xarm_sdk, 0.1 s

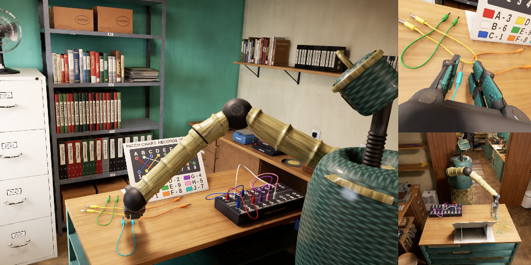R 873 140 874, 63 -44 -64, -56 -83 1, 31. Camera -149 907 1575, 64 -72 -26, -74 -67 5
arm.set_servo_cartesian([873.0, 140.0, 874.2, 178.9, -50.3, -33.4])
arm.set_gripper_position(233)

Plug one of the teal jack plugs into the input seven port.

arm.set_servo_cartesian([872.4, 140.5, 873.0, 178.9, -50.2, -33.3])
